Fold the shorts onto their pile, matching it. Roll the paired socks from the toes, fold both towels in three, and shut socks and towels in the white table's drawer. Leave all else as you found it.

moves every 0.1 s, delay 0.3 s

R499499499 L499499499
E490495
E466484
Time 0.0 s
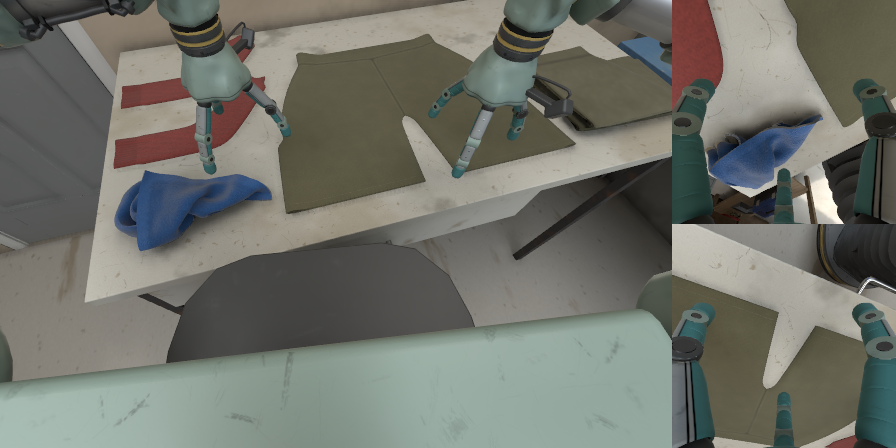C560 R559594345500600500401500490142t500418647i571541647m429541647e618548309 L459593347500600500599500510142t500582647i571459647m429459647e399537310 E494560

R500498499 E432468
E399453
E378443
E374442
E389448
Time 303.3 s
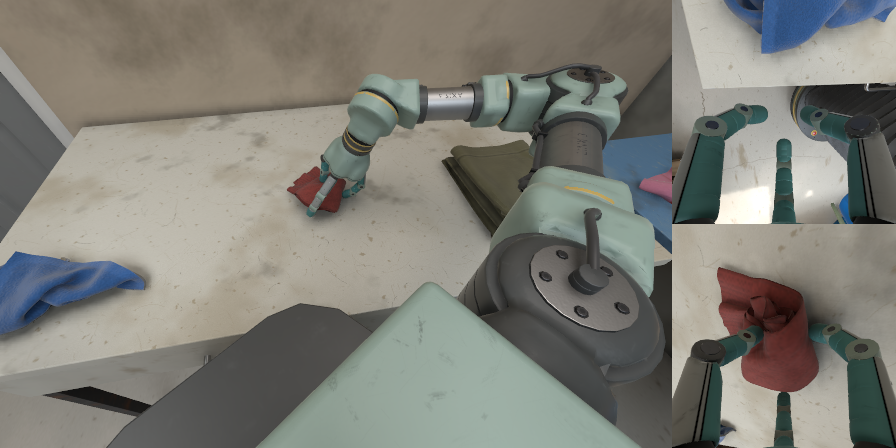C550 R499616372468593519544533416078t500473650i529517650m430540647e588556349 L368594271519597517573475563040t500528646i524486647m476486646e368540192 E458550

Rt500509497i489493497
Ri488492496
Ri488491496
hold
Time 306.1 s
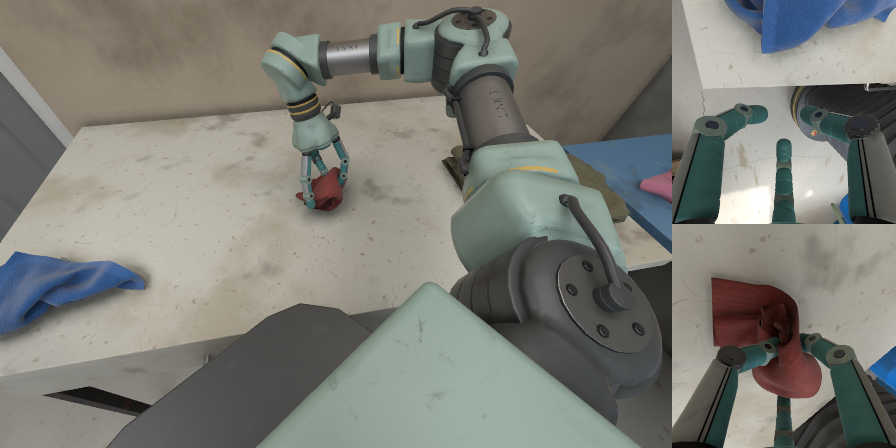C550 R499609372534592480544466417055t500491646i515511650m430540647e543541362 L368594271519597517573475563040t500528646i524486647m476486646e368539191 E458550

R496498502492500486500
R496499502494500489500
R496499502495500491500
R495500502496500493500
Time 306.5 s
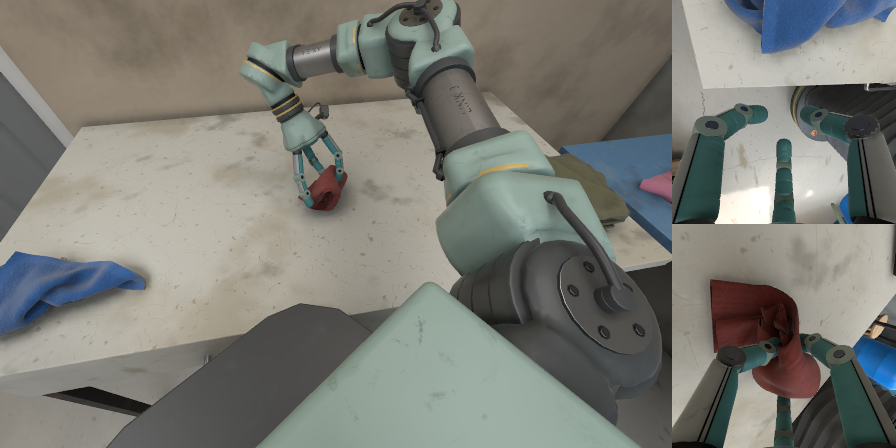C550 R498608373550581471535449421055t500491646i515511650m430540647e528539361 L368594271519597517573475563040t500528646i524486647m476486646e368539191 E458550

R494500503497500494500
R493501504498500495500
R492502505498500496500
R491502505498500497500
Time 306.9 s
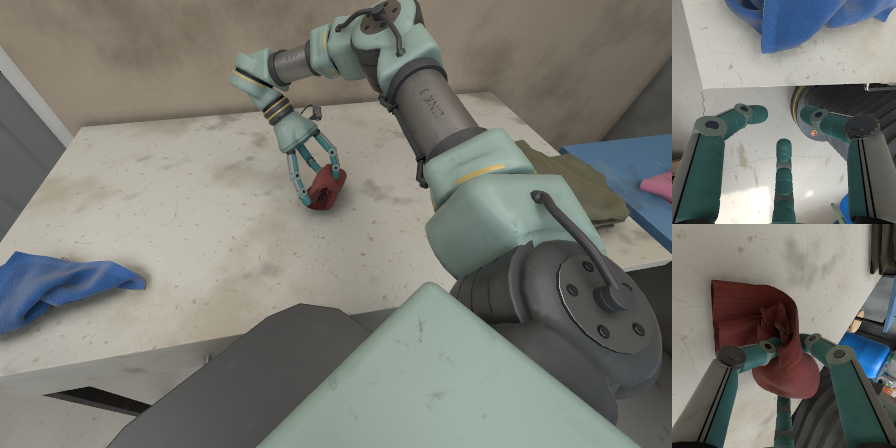C550 R496608374558574466530442425055t500491646i515511650m430540647e519540360 L368594271519597517573475563040t500528646i524486647m476486646e368539191 E458550

R490503506498500497500
R490503506498499497500
R490503506498500496500
R489503506
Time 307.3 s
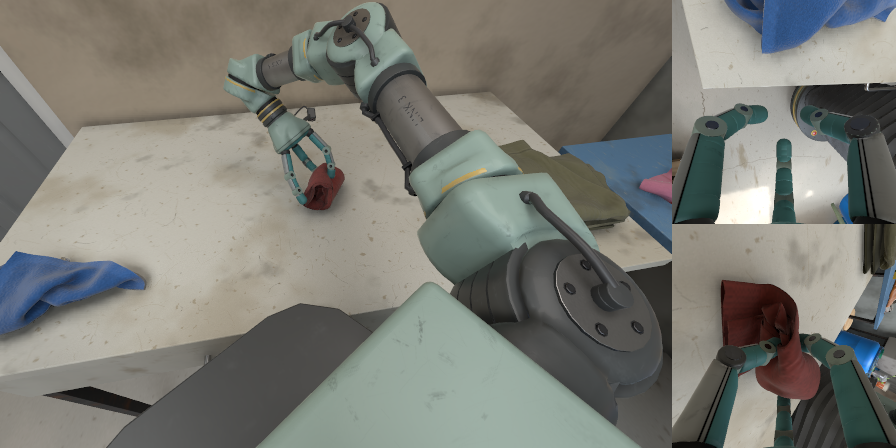C550 R494609375561571464528439426055t500491646i515511650m430540647e513541358 L368594271519597517573475563040t500528646i524486647m476486646e368539191 E458550

R489503506500500499500
R489502505502499502500
R489502505503499504500
R489502505503500506500
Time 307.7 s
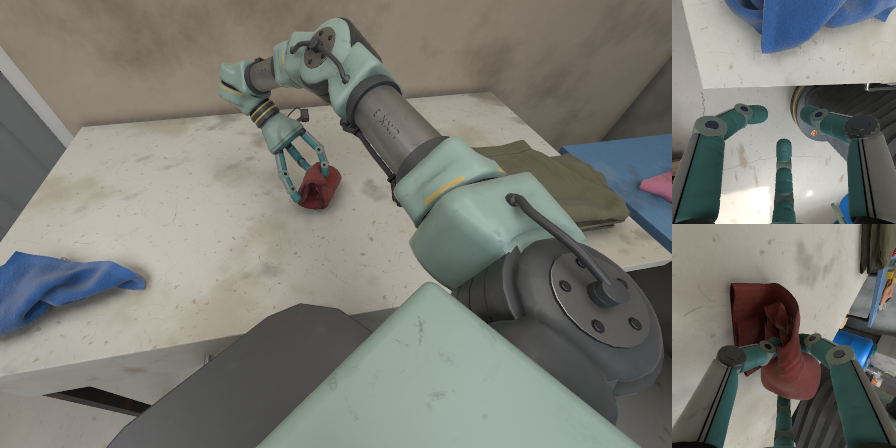C550 R490610378564567462525436427055t500491646i515511650m430540647e501546354 L368594271519597517573475563040t500528646i524486647m476486646e368539191 E458550

R489502506503500506500
R490502506503500506500
R491502504503500505500
R494501503
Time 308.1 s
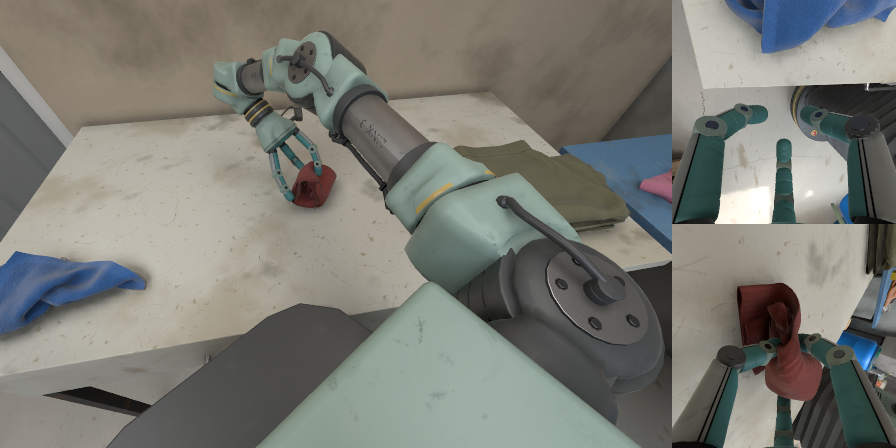C550 R486611380561571464528439426055t500491646i515511650m430540647e499548353 L368594271519597517573474563040t500528646i524486647m476486646e368539191 E458550

R497501501502500503500
hold
hold
hold
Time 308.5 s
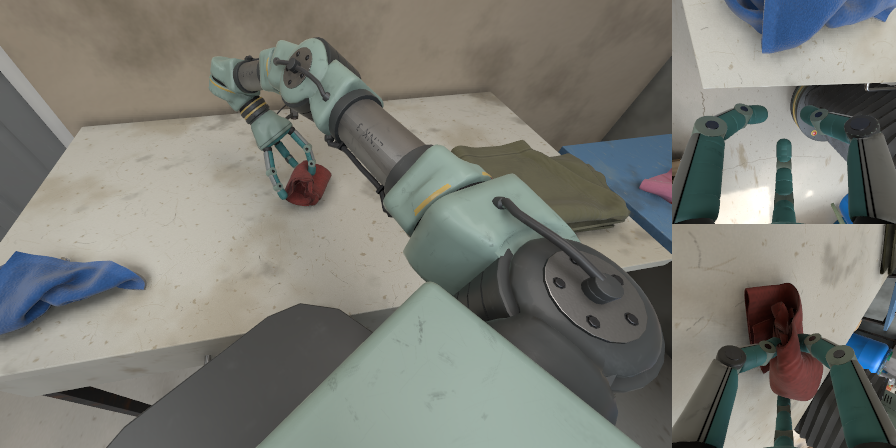C550 R483612382557575466531442424055t500491646i515511650m430540647e497550353 L368594271519597517573474563040t500528646i524486647m476486646e368539191 E458550

R502499498500500500500
hold
hold
hold
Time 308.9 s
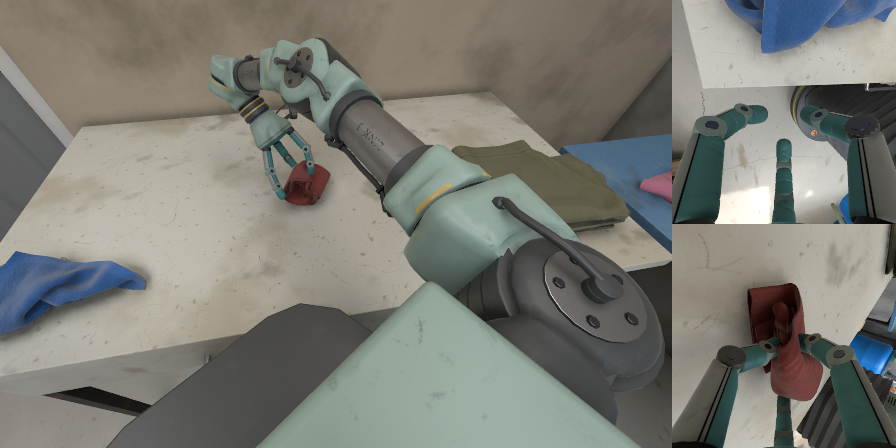C550 R482613382557576467531443424055t500491646i515511650m430540647e498549353 L368594271519597517573474563040t500528646i524486647m476486646e368539191 E458550

hold
hold
R503499498
R504499497
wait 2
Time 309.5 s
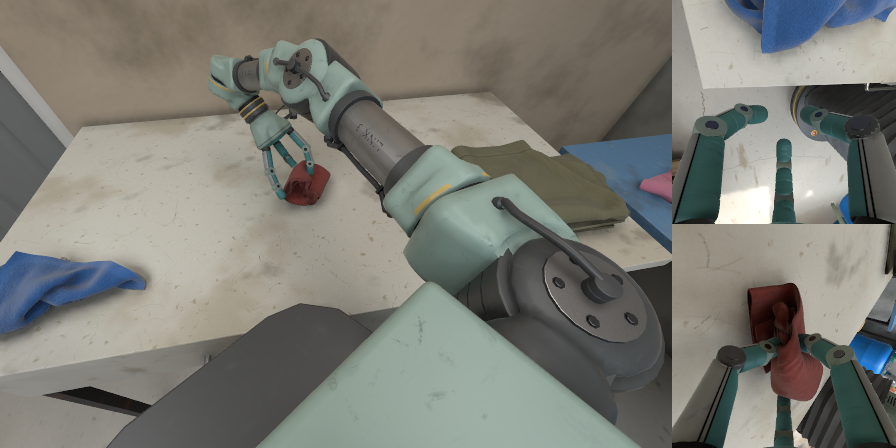C550 R482613382557575467531443424055t500491646i515511650m430540647e497549353 L368594271519597517573474563040t500528646i524486647m476486646e368539191 E458550

hold
hold
Rt500492500i505501499
Rt500490498i508503499
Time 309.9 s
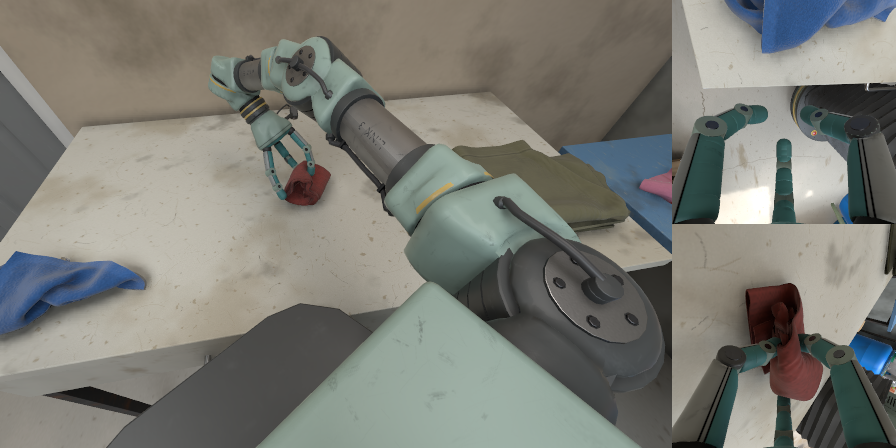C550 R483613382557575467531443424055t500491646i515511650m430540647e498549353 L368594271519597517573474563040t500528646i524486647m476486646e368539191 E458550

Rt500489499i508503499
Rt500486500i508503498
Rt500488501i507503498
Ri508504498
hold
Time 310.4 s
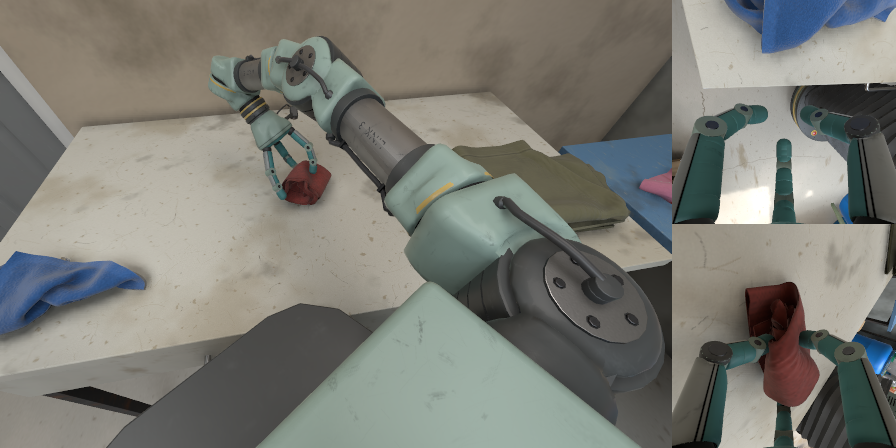C550 R483613382557575467531443424070t500478646i523513648m430540647e498549353 L368594271519597517573474563040t500528646i524486647m476486646e368539191 E458550

hold
hold
hold
hold
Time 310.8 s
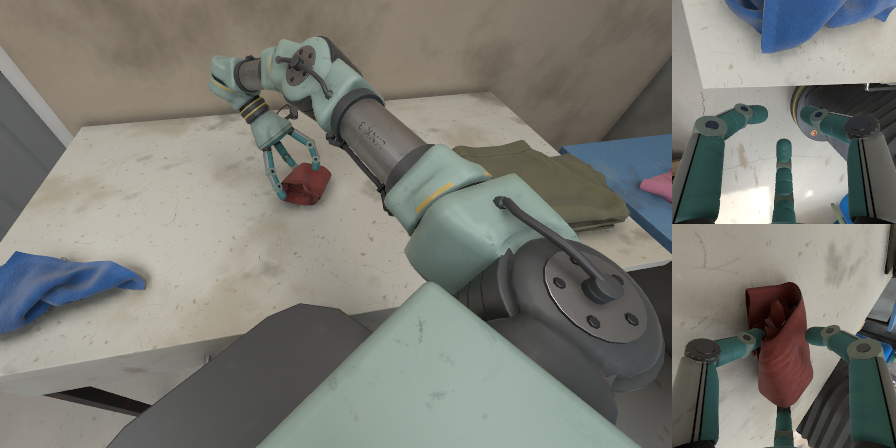C550 R483613382557575467531443424081t500470646i530517646m430540647e498549353 L368594271519597517573474563040t500528646i524486647m476486646e368539191 E458550

hold
R501499499501500502500
R499498500502500504500e506502503
R497497502504500507500
R496497502505500510500
R495496503506500512500
R495495502507500513500
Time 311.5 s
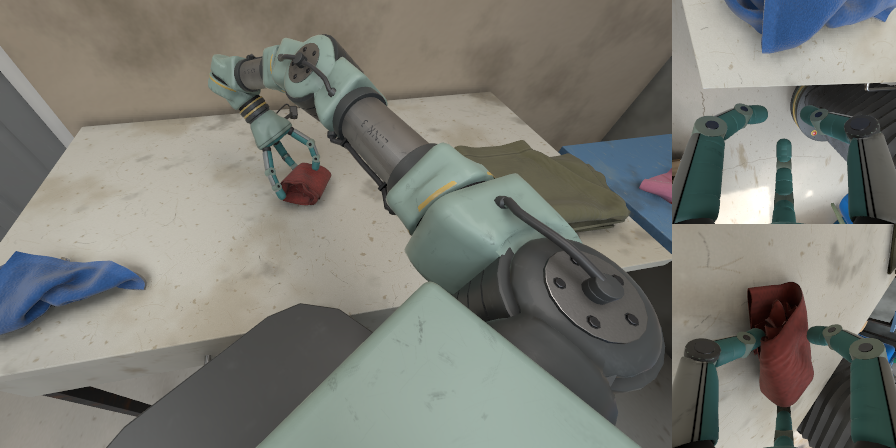C550 R482612382554578468533445423081t500470646i531517646m430540647e501548354 L368594271519597517573474563040t500528646i524486647m476486646e368539191 E458550

R496493502508500513500
R497490501508501513500
R498486501508501514500
R499482500508501514500
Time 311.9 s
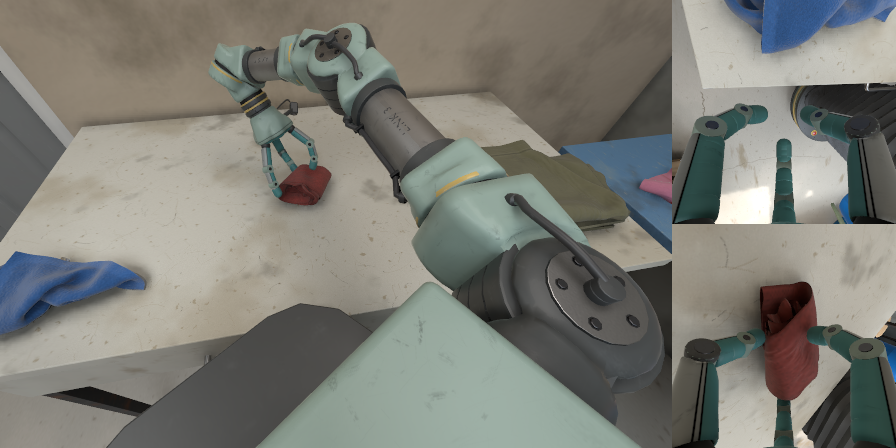C550 R480612383544586474539455420081t500470646i531517646m430540647e510545358 L368594271519597517573474563040t500528646i524486647m476486646e368539191 E458550

R499479500508500514500
R501477499507500513500
R503476498507500513500
R507475497506500512500
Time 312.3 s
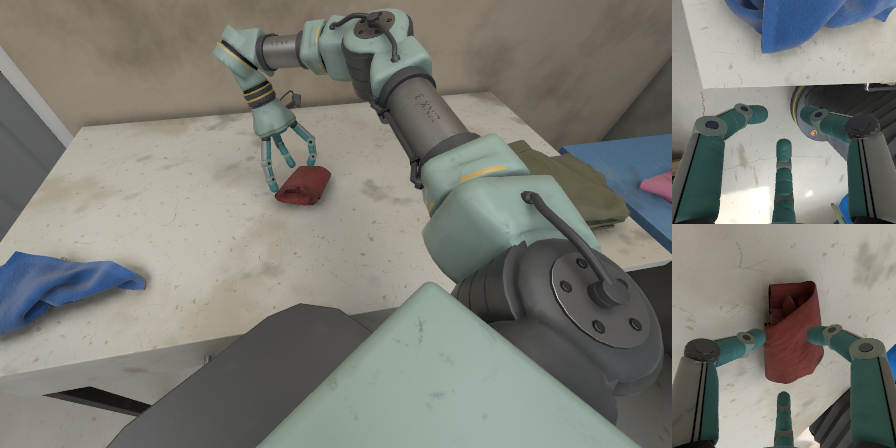C550 R478608384531593482544469416081t500470646i531517646m430540647e521542360 L368594271519597517573474563040t500528646i524486647m476486646e368539191 E458550

R512473496506500512500
R516471495506500512500
R520470493506500512500
R522469492506500511500
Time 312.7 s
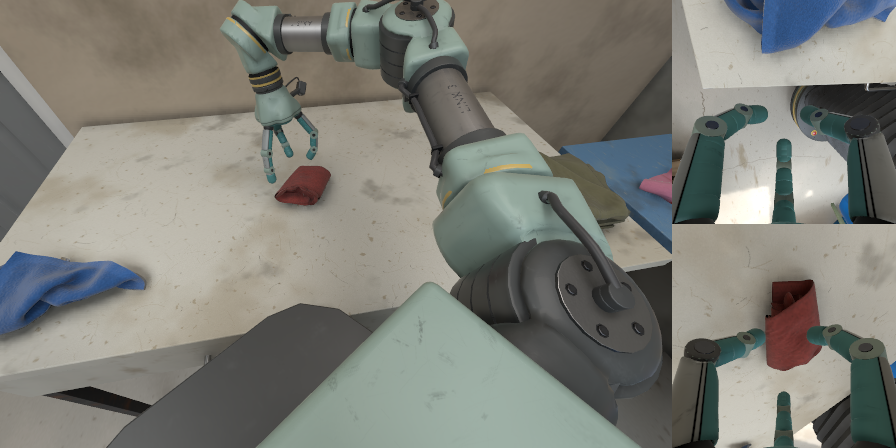C550 R479602384520597488547480414081t500470646i531517646m430540647e530539361 L368594271519597517573474563040t500528646i524486647m476486646e368539191 E458550

R523471492506500510500
R523473492505500508500
R520477493504500507500
R516481494503500505500
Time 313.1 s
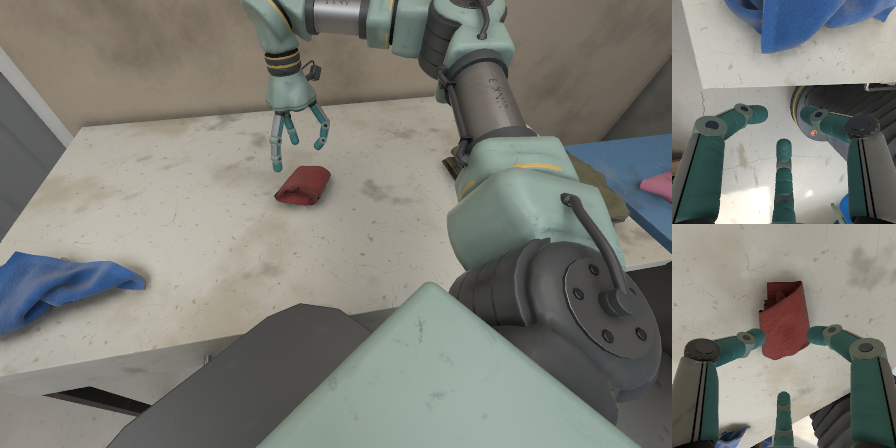C550 R484593382508600495549492413081t500470646i531517646m430540647e544536361 L368594271519597517573474563040t500528646i524486647m476486646e368539191 E458550

R511488496
R506493497
hold
hold
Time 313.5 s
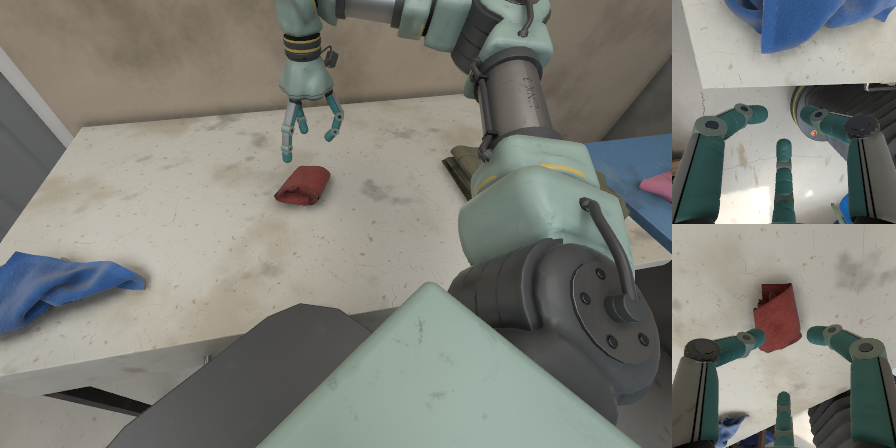C550 R490586381500600500550500413081t500470646i531517646m430540647e557535359 L368594271519597517573475563040t500528646i524486647m476486646e368539191 E458550

hold
hold
hold
R500498500
R499498500
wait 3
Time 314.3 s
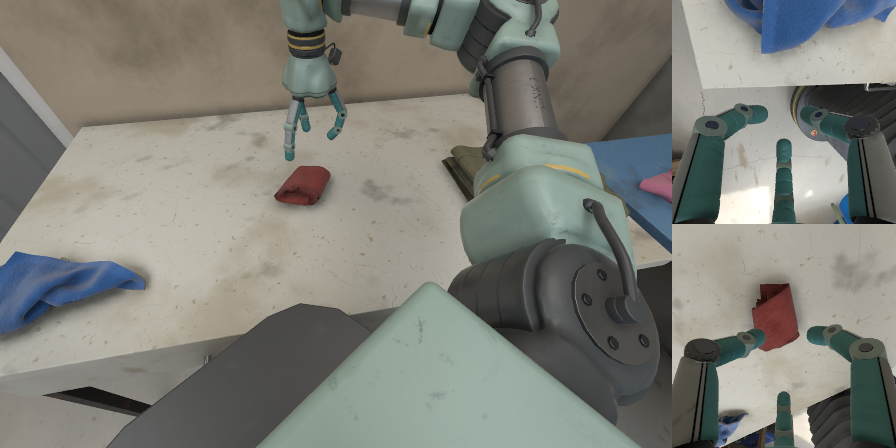C550 R490585380500600500550500413081t500470646i531517646m430540647e557535359 L368594271519597517573475563040t500528646i524486647m476486646e368539191 E458550

hold
E504499
E519495
E542489
E570482
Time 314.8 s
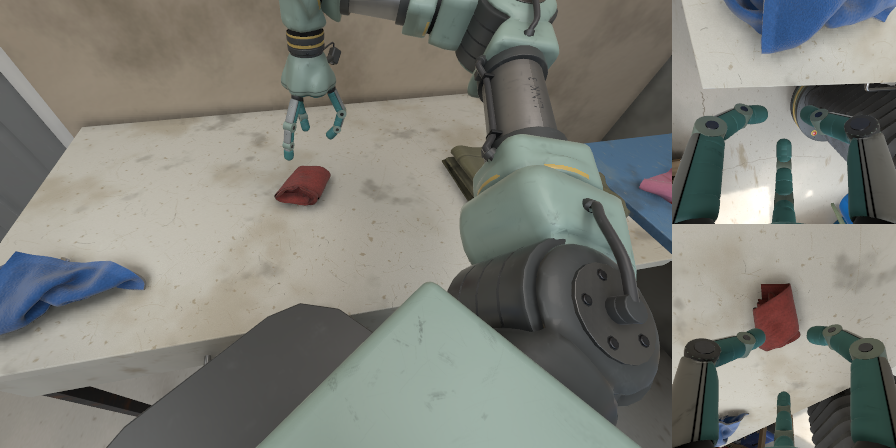C550 R490585381500600500549500413081t500470646i531517646m430540647e557534359 L368594271519597517573475563040t500528646i524486647m476486646e368539192 E458550

E598476
E623469
E644464
E661460
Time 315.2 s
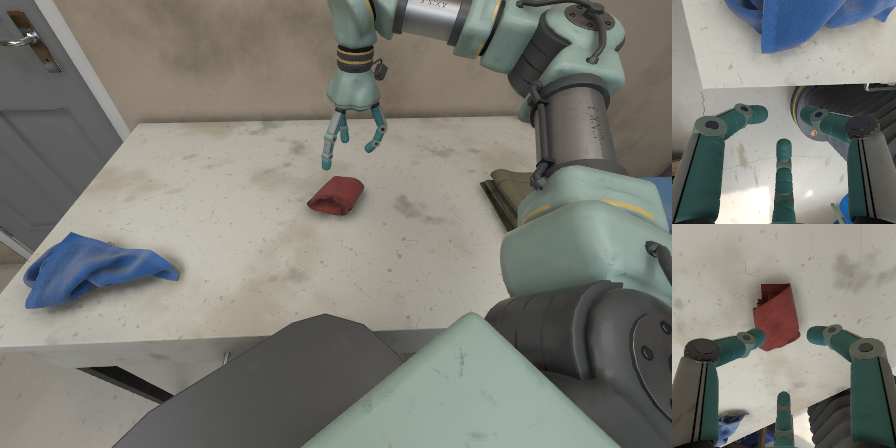C546 R525586378500600500528500404081t500470646i531517646m430540647e585535342 L381595301523597512586475544040t500528646i524486647m476486646e362540223 E472547

E673457
E680455
E682454
E678455
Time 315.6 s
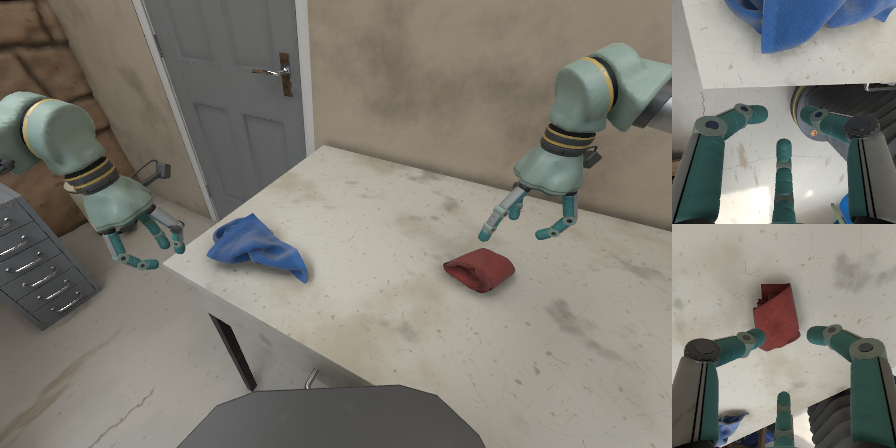C537 R607589334500600500465500406081t500470646i531517646m430540647e633538269 L445598357525597496595475485040t500528646i524486647m476486646e383543306 E508538

E668458
E653462
E633467
E610473
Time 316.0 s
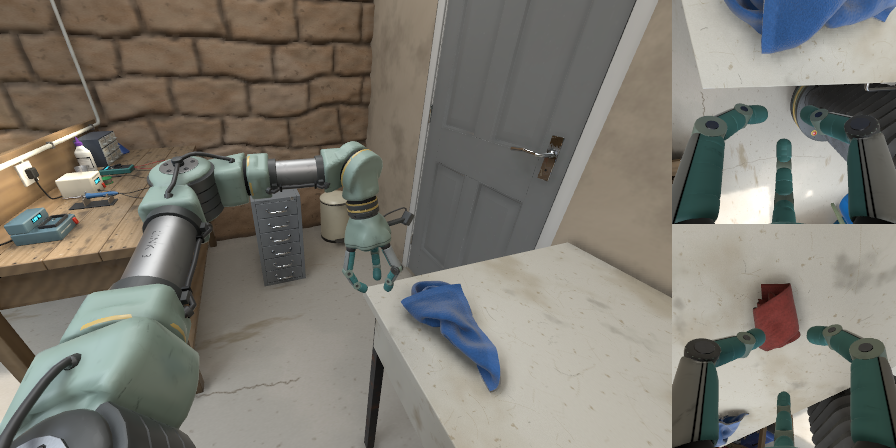C526 R649593233500600500411500455081t500470646i531517646m430540647e623542168 L546602361516597480559475424040t500528646i524486647m476486646e466547365 E551527

E583479
E554487
hold
hold
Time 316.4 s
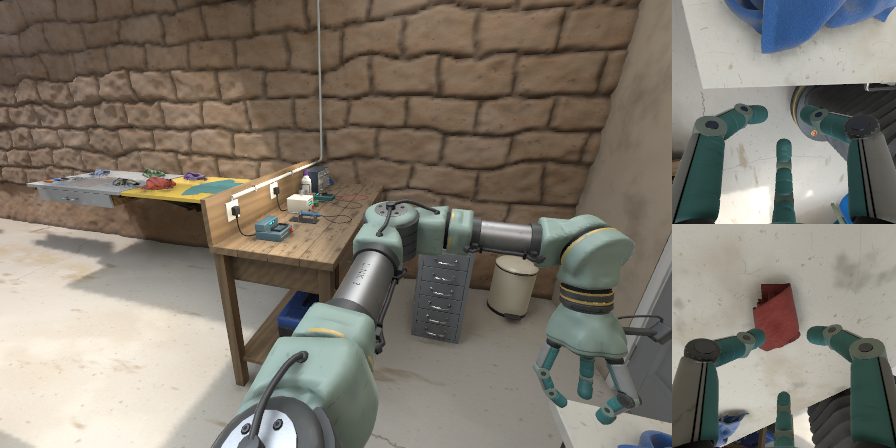C519 R631595161500600500400500504081t500470646i531517646m430540647e577544116 L604604322504597475514475404040t500528646i524486647m476486646e536549365 E580519

hold
hold
hold
hold
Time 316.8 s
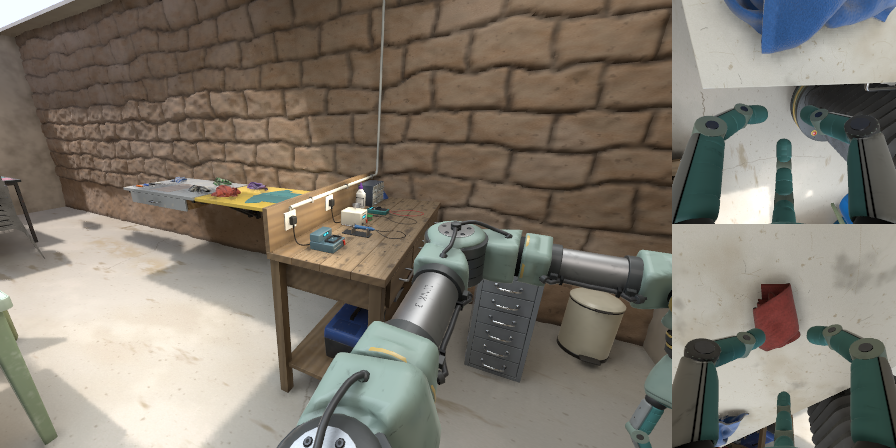C518 R624596148500600500401500514081t500470646i531517646m430540647e565545109 L612605312501597475505475403040t500528646i524486647m476486646e549550361 E586518

hold
B500500502
B500500507
B500500515
B500501523
B500501530
B500501537
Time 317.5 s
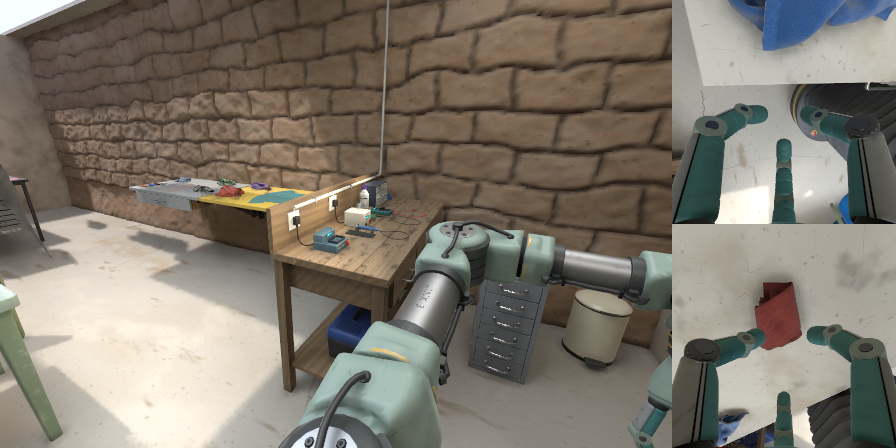C518 R624596148500600500401500514081t500470646i531517646m430540647e565545109 L612605312501597475505475403040t500528646i524486647m476486646e550550361 E586518

B499501544
B499502551
B500502557
R499498500 B500502563
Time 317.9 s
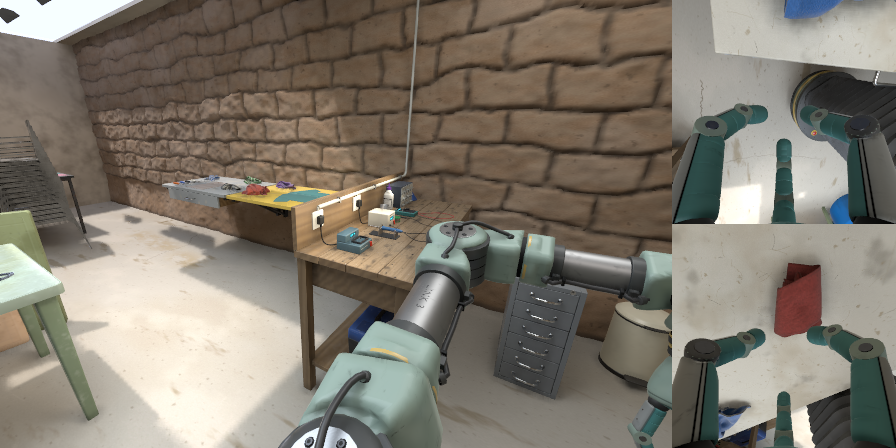C518 R624596148500600500401500514081t500470646i531517646m430540647e565545109 L612605312501597475505475403040t500528646i524486647m476486646e549550361 E586518

B500502568
B499502573
B499502577
B499502580
